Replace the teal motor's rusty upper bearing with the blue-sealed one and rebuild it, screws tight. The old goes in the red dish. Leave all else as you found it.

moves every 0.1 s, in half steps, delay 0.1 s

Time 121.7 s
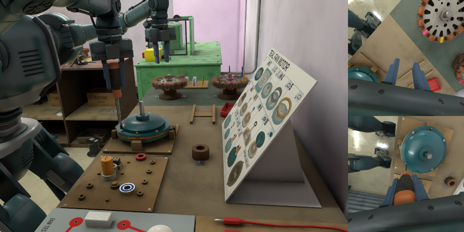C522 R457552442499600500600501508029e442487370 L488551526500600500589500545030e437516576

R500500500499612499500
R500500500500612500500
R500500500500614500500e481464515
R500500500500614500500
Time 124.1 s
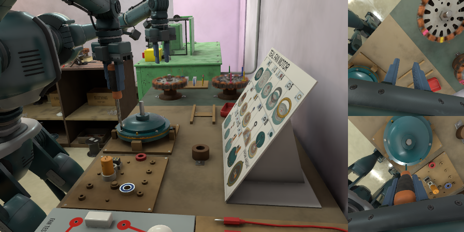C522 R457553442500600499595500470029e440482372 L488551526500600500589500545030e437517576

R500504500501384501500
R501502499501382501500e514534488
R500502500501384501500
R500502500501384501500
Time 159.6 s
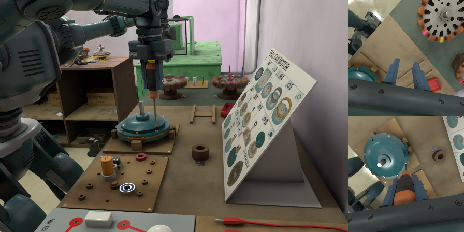C522 R484553437500600499599500485029e446492374 L488551526500600500589500545030e437516576

R500504500500384500500
R501504499501384501500
R501504499501384501500
R501504499501384501500e504518493
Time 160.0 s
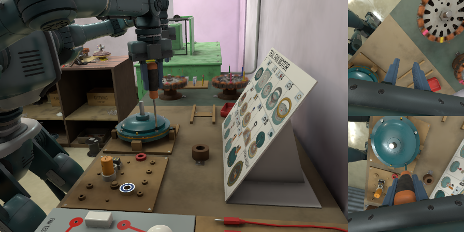C522 R484553438500600498583501555029e448497373 L488551526500600500589500545030e437517576

R500504500501384501500
R500504500501384501500
R500504500501384501500
R501502499501384501500
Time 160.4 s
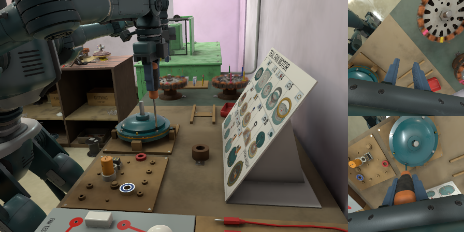C522 R484553438500600499505501600029e449500372 L488551526500600500589500545030e437517576

R500500500501394501500
R500496500500440500500
R500492500500498500500
R500492500500556500500e494482500
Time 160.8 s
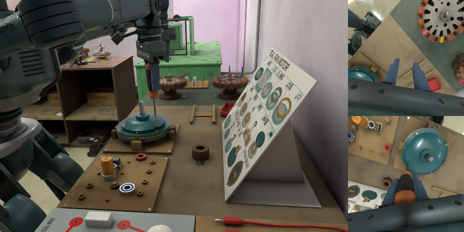C522 R484553438500600499459501591029e449502372 L488551526500600500589500545030e437517576

R500496500500594500500e493478499
R500498500500610500500
R500500500500612500500
R501500499499614499500
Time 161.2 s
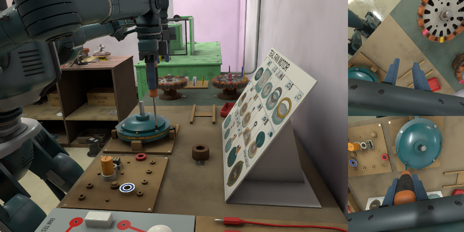C522 R484552438499600499526501597029e448499373 L488551526500600500589500545030e437516576

R500500500500612500500e493478504
R500500500501614499500
R500498500500614497500
R500498500500614500500
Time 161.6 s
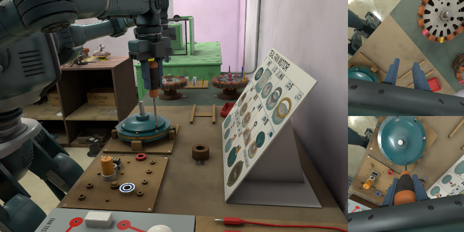C522 R484552437500600499593500536029e447494373 L488551526500600500589500545030e437517576

R500500500500612500500
R500500500500614500500e492474509
R500500500500612500500
R500498500500612500500
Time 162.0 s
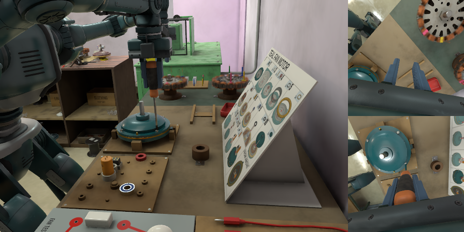C522 R484552437500600499589500455029e445489375 L488551526500600500589500545030e437517576

R500500500500614500500
R499500501499614499500e490472513
R499500501499612499500
R500500500500614500500
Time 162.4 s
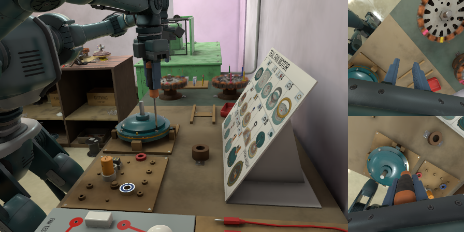C522 R484552438500600499527499404029e443484377 L488551526500600500589500545030e437516576

R500500500500614500500e486472515
R500500500500612500500
R500498500499612499500
R500500500500612500500
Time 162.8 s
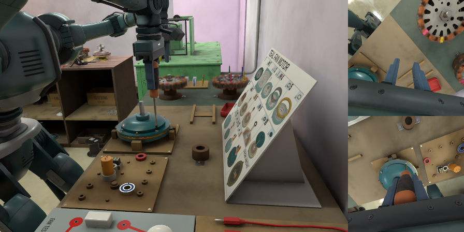C522 R484552438499600499456499410029e441479380 L488551526500600500589500545030e437516576

R500500500500608500500
R500506500500578500500
R500510500499542499500e495488514
R500508500500516500500e496492510
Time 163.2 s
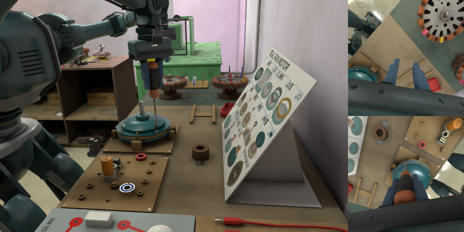C522 R484553437499600499410499457029e439475384 L488551526500600500589500545030e437516576

Re500498503
R500506500500500500500
hold
hold
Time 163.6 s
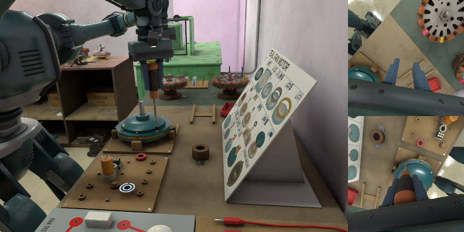C522 R484553438500600499408499461029e438474384 L488551526500600500589500545030e437516576

R500504500501452501500
R500504500501406501500
R500504500501386501500
R500504500501384501500
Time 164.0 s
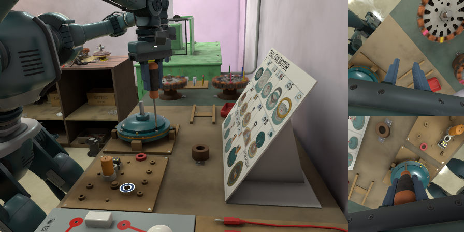C522 R484553438499600499432499426029e441478381 L488551526500600500589500545030e437516576

R501504499501384501500
R501504499501384501500
R501504499501384501500
R500504500500384500500e510524487
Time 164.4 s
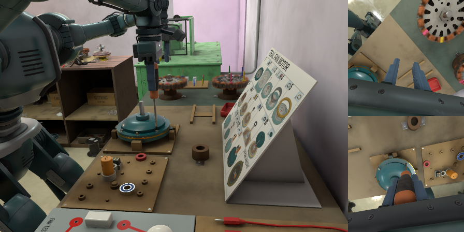C522 R484553438499600499509499400029e444485377 L488551526500600500589500545030e437516576

R500504500500384500500
R501504499501384501500
R501504499501384501500
R501504499501384501500
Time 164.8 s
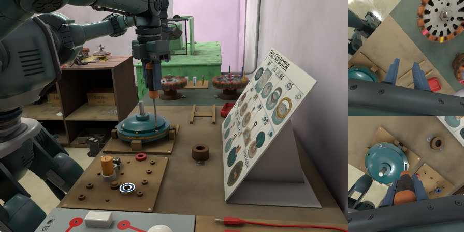C522 R484553438499600498586500449029e446490375 L488551526500600500589500545030e437516576

R501504499500384500500e505522491
R501504499501384501500
R501504499501384501500
R501504499500384500500
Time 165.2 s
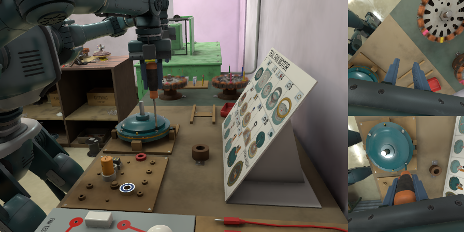C522 R484553438500600498595501530029e447495374 L488551526500600500589500545030e437517576

R501504499500384500500e505520491
R501504499501384501500
R501504499501384501500
R501504499501384501500
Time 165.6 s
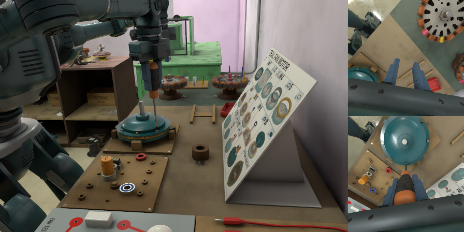C522 R484553438500600499542501591029e448499373 L488551526500600500589500545030e437516576

R500502500500384500500e503518494
R500500500500394500500
R500496500500440500500
R501492499501498501500
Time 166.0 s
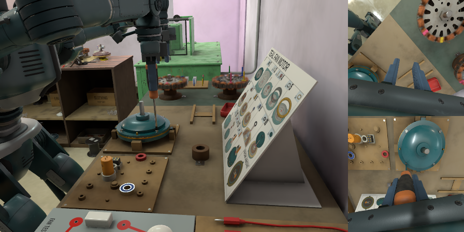C522 R484553438500600499475501597029e449501372 L488551526500600500589500545030e437517576

R501492499500556500500
R500496500500594500500e494480503
R499500501500610500500
R500498500500612500500
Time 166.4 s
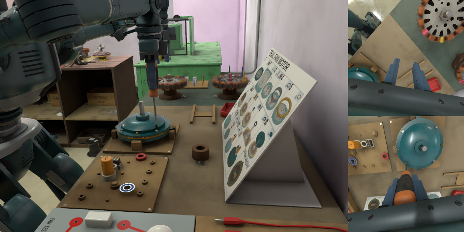C522 R484552437500600499532501595029e448498373 L488551526500600500589500545030e437517576

R500498500500614500500
R500500500499614499500e493476504
R500500500499612499500
R500500500500614500500
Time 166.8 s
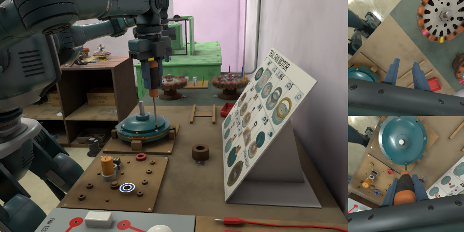C522 R484552438500600498587501549029e447494374 L488551526500600500589500545030e437516576

R500500500501614499500
R500500500501614499500e492476506
R500500500500612500500
R500498500500612500500
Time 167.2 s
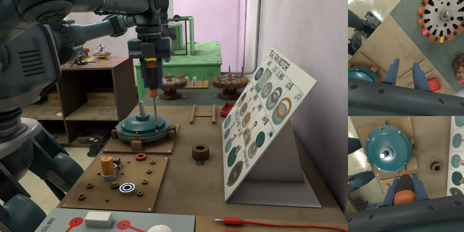C522 R484552437500600499591500459029e445490375 L488551526500600500589500545030e437517576

R500500500500614500500
R500500500499614499500e489472514
R499500501499614499500
R499498501500614500500
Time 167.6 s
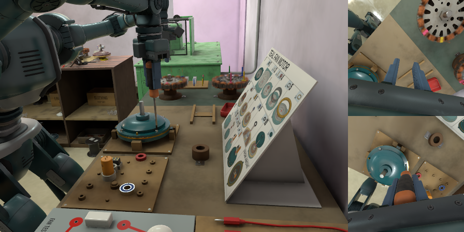C522 R484552438500600499530499405029e443484377 L488551526500600500589500545030e437517576

R499500499500614500500
R501500499500612500500e486470517
R500500500500612500500
R500498500500614500500
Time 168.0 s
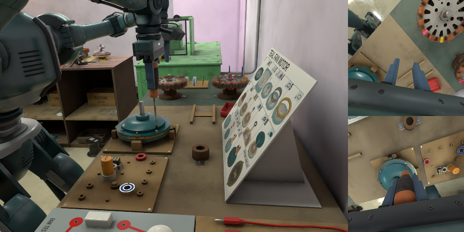C522 R484552437499600499449499414029e441479380 L488551526500600500589500545030e437517576

R499500501500614500500
R500500500499606499500
R500506500500576500500
R500510500500542500500
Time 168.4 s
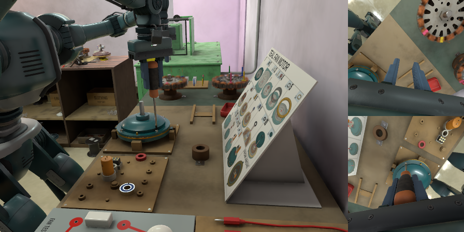C522 R484552437500600499406500465029e438474384 L488551526500600500589500545030e437517576

R500508500500516500500
hold
hold
R500504500500454500500
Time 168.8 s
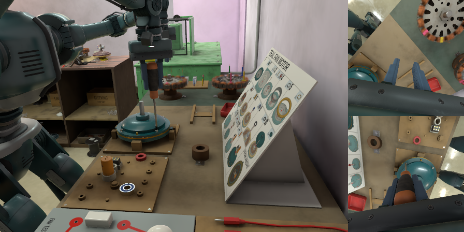C522 R484553438500600499403500477029e438473385 L488551526500600500589500545030e437517576

R500504500501406501500
R500504500501386501500e516528480
R500504500501384501500
R500504500500384500500
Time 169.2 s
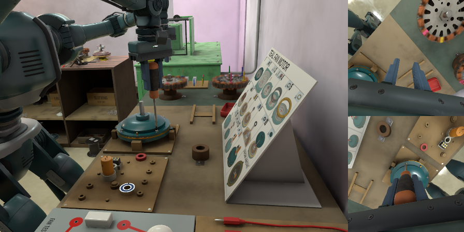C522 R484553438499600499435499424029e440478381 L488551526500600500589500545030e437517576

R500504500501384501500
R501504499501384501500
R501504499501384501500
R501504499501382501500e511526486
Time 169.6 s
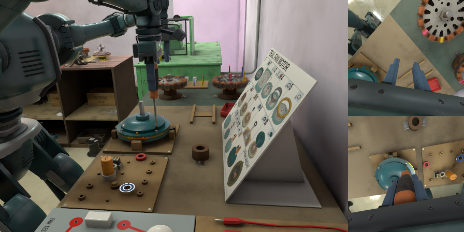C522 R484553438499600499513499401029e444485377 L488551526500600500589500545030e437517576

R500504500501384501500
R500504500500384500500
R500504500500384500500
R501504499501384501500
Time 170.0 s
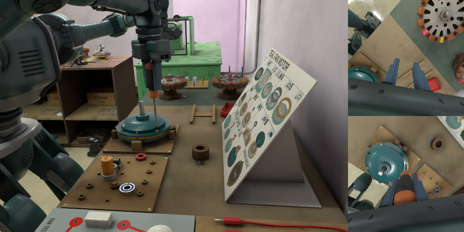C522 R483553438500600498583499444029e446490375 L488551526500600500589500545030e437517576

R501504499501384501500
R501504499501384501500e505520491
R501504499501384501500
R500504500501384501500
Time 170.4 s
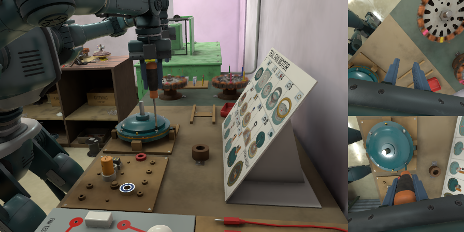C522 R484553438500600498597501523029e447494374 L488551526500600500589500545030e437517576

R500502500501384501500
R500502500501384501500
R500502500501384501500e504518493
R500502500501384501500
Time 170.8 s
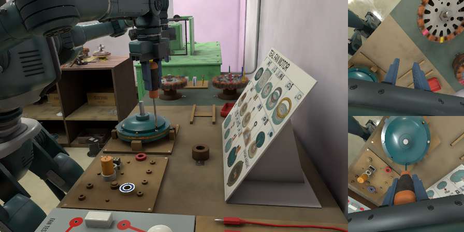C522 R484553438500600499538501593029e448498373 L488551526500600500589500545030e437516576

R500500500501394501500
R500496500
R500492500500500500500
R500490500500556500500
